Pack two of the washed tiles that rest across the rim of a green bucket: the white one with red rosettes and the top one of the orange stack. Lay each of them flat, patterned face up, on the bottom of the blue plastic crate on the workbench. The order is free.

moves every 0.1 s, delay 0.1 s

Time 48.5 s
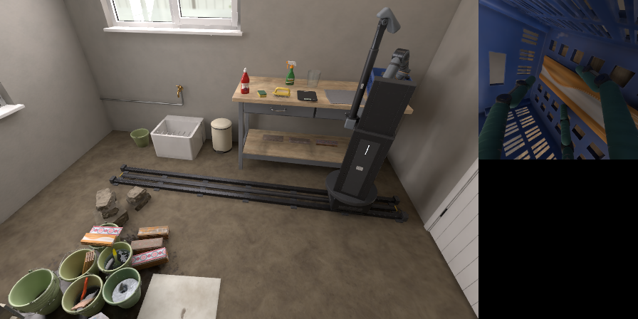C538 R849693776523568570572537441098e794607697

R500463498
R500455498
R500451498
R499450497
R499450495
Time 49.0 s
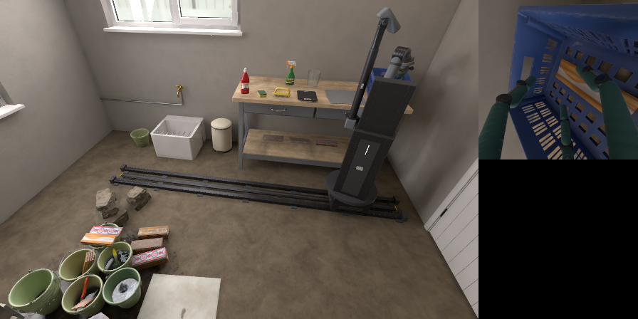C538 R848672775523568570572536441098e788602689

R499453494500501500500
R498456494
R498464496
R499474497
R500486498
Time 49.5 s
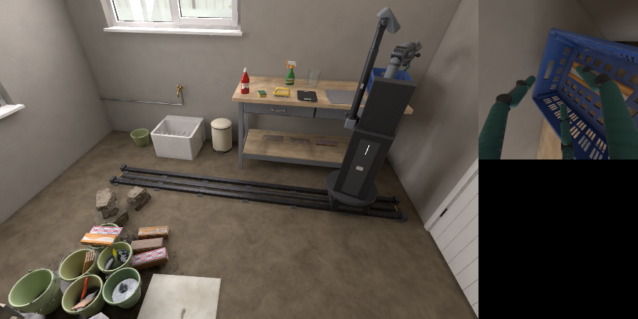C538 R847647772523569569572536440098e784601685

R500495500
R500499501
hold
hold
B499501499
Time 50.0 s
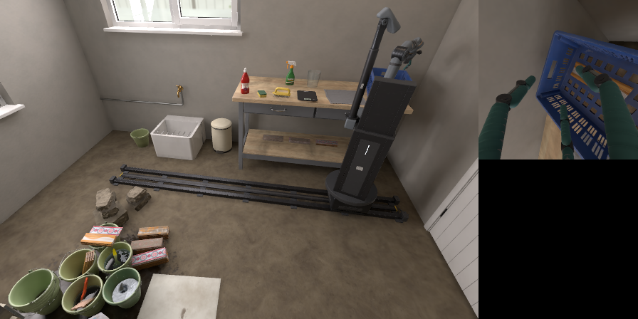C538 R847643772523568569572536441098e784601685

B498504495
B498508491
B496512487
B494515483
B493519478
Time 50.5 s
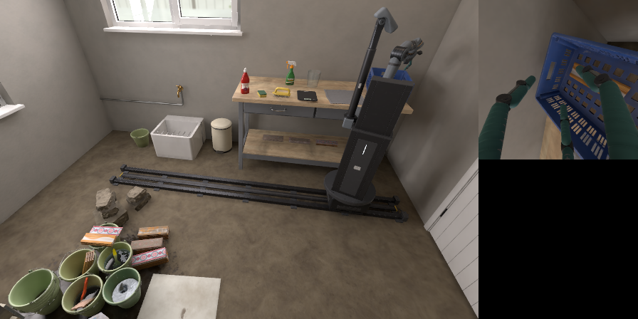C538 R847643770525568569570536438098e782601684

B491523474
B488527471
B486530468
B484533464
B481536460
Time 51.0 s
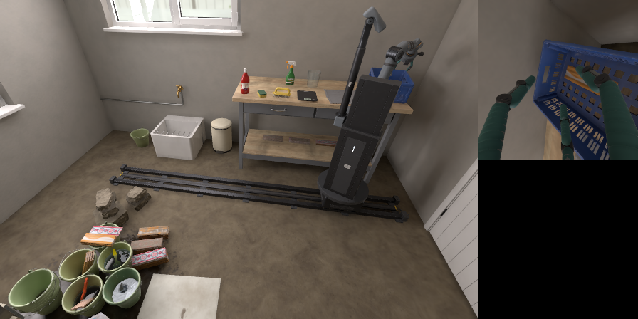C538 R847643760532568566563536431098e774601683

B478540457
B476543454
B472545451
B467546449
B464547447
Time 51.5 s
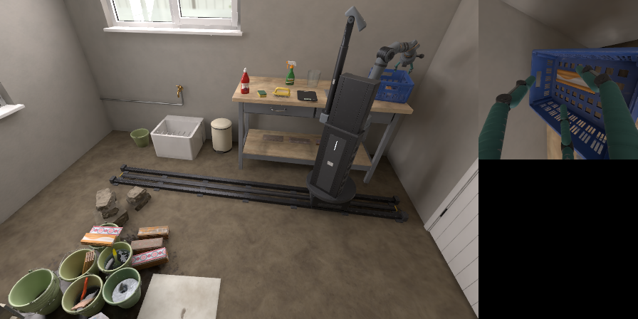C538 R841643743543568559550536421098e757601680

B461549444
B456549442
B452548441
B449548440
B446547439
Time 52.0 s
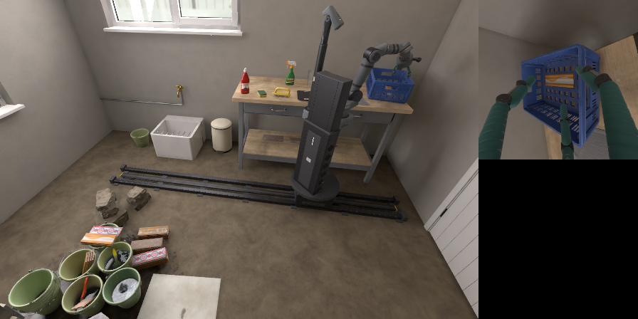C538 R826643716555568548531536412098e731601675

B443545439
B440542439
B438539438
B438535438
B437532439
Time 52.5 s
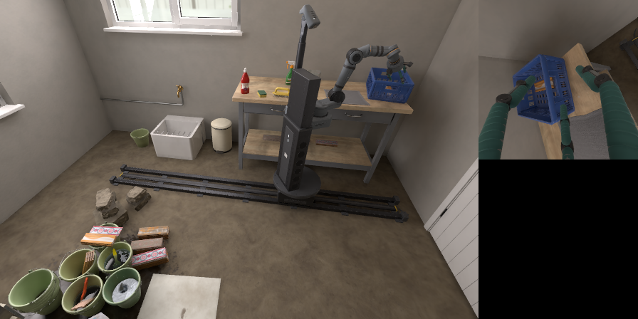C538 R799643685565568533509536407098e697601668

B436529440
B437525441
B438521442
B440517444
B442514446
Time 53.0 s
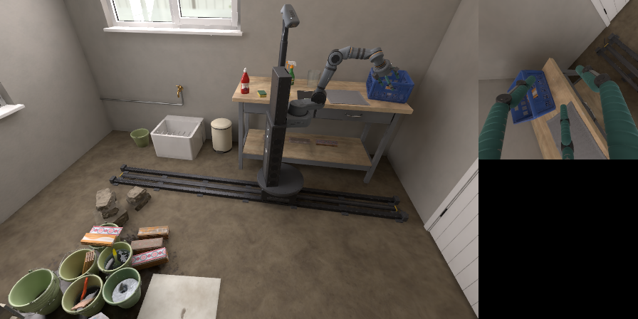C538 R766643652571568518488536408098e662601660

B445511448
B448508450
B451505453
B455503456
B459501459
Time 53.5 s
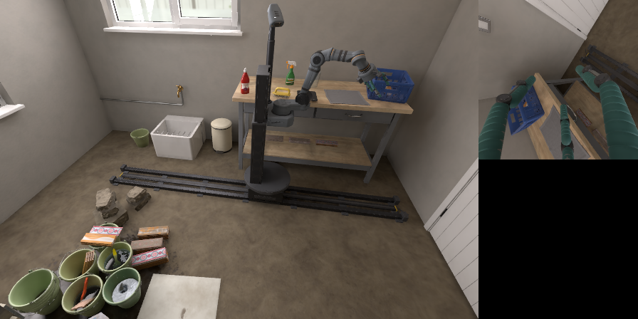C538 R733643624573568504470536412098e632601652

B463500462
B467500465
B471498469
B475497473
B479498477
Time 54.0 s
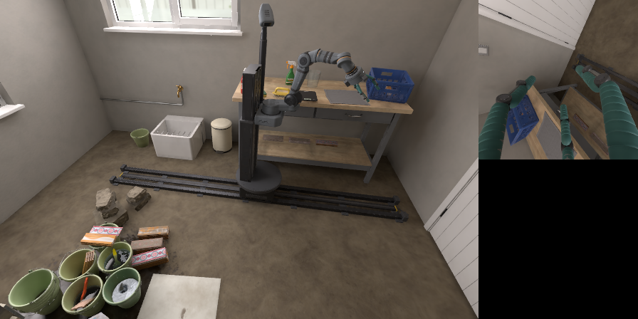C538 R708643604573568494459536417098e610601646

B483498481
B487498485
B491499489
B495499493
B498499497
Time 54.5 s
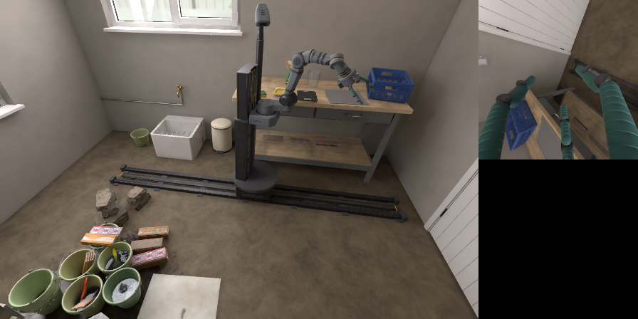C538 R696643596572568489453536419098e601601643

B497500498
B494499495
B491498490
B487498486
B483496482
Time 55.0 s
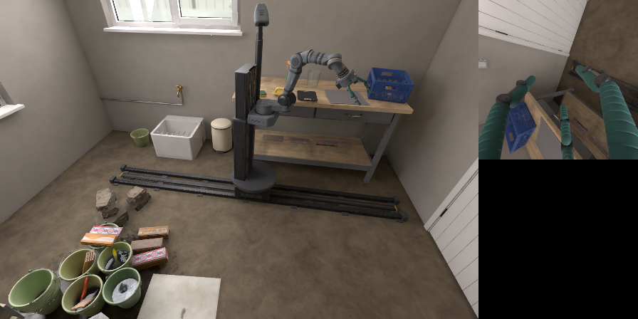C538 R692643592572568487451536420098e597601642

B478495478
B474495474
B471493470
B468491467
B464489464
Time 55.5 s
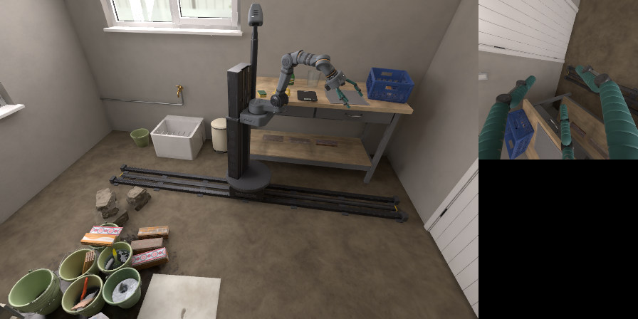C538 R670643580570568480444536426098e582601639

B460487461
B457485457
B454482454
B451479452
B449475449
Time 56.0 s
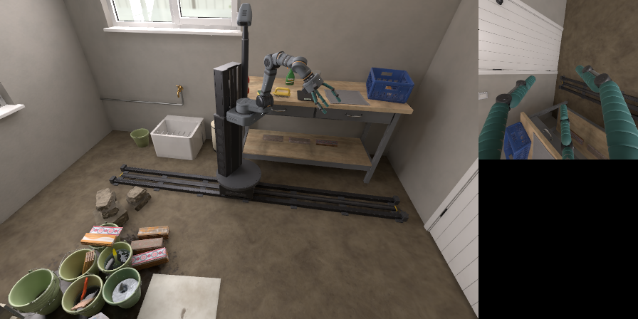C538 R629643561566568469433536436098e554601634

B447471447
B445469445
B444465444
B444460443
B444457441
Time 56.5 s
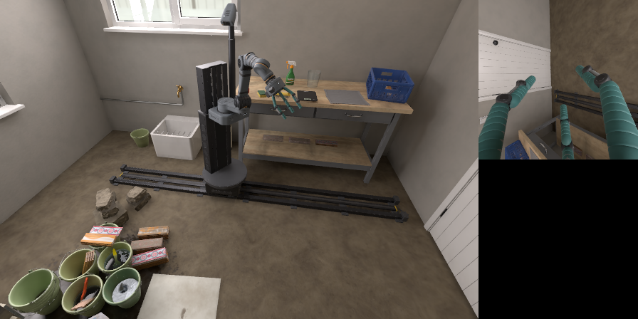C538 R569643542558568456421536451098e511601630

B445454440
B447451440
B449448440
B452446439
B454444439
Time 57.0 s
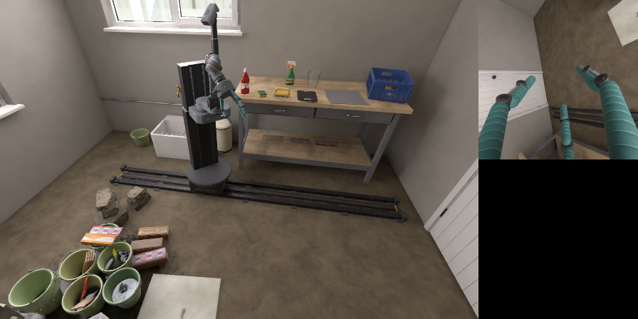C538 R494643527547568444411536471098e460601627

B457443440
B461442441
B466442442
B469442444
B472443446
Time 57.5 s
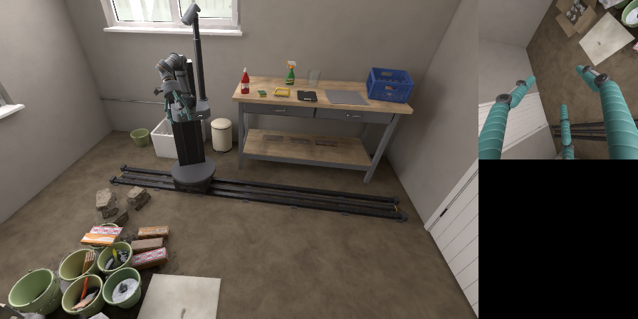C538 R418643522532568435407536492098e407601628

B476445447
B480448449
B483450451
B486452454
B489456457
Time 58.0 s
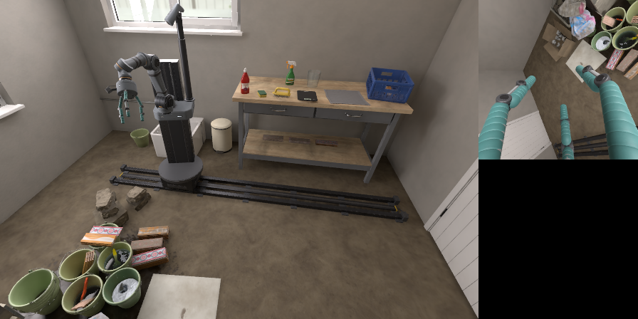C538 R353643524519568429407536510098e362601631

B491460460
B493463463
B495467467
B497471470
B498475474
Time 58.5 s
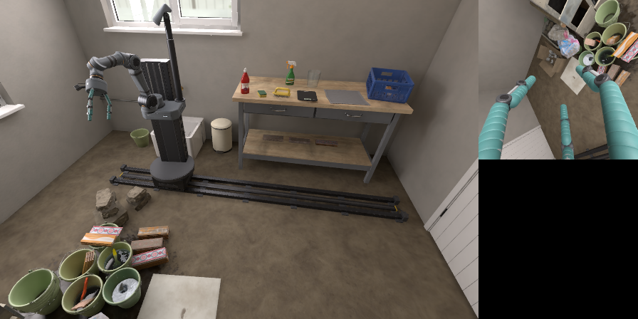C538 R307643529509568427410537524098e330601634

B498479477
B499482481
B500486485
B500490490
B500494494
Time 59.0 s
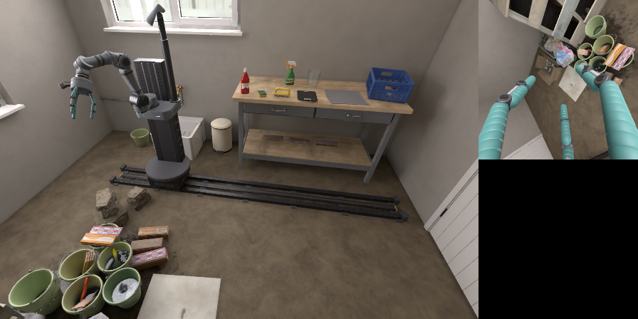C538 R284643533503568427412536531098e313601636

hold
hold
hold
R501500499
R502499496499501498500
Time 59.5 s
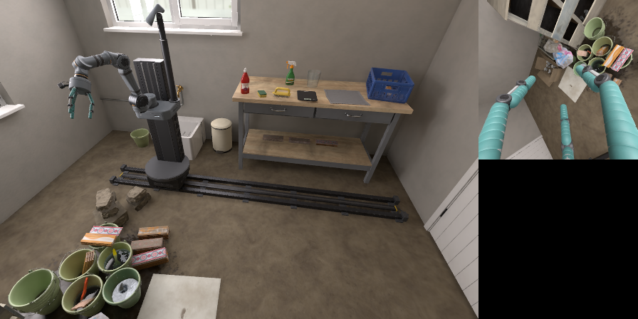C538 R282643533502568427412536531098e311601637

R506497490496501495500
R510494483494502492500
R512491478492504489500
R514489472490506485500
R514487468488509481500
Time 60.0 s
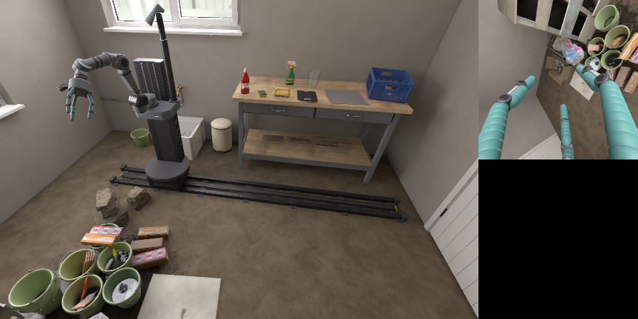C538 R287640525508560420420552531098e311601635

R511485465487511478500
R507485465487513476500e503504486
R500487465488516473500
R493493467489520470500
R484502470491524468500
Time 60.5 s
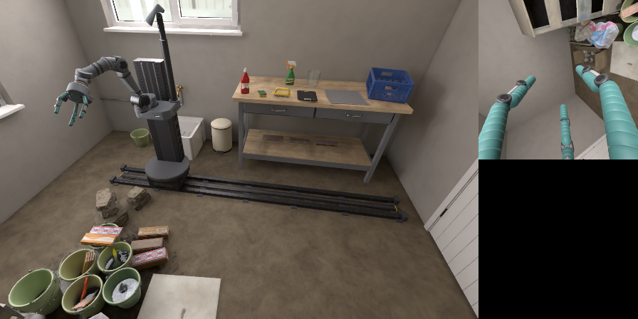C538 R290632506508536407462587530098e311603628

R477514476493526466500
R473529483496529464500
R471547491501531464500
R471567501506533466500
R472583508512533474500
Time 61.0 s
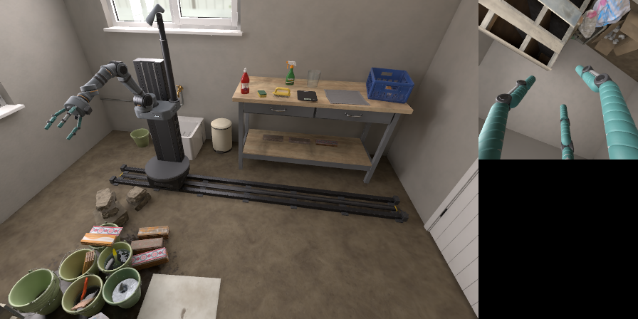C538 R277649496480535408539589525098e313608618

R472588510519525490500e501523466
R470579508525513507500e497530462
R469567507528504517500e496535463
R472556507529498521500e497537466
R474550510528496520500e498538469
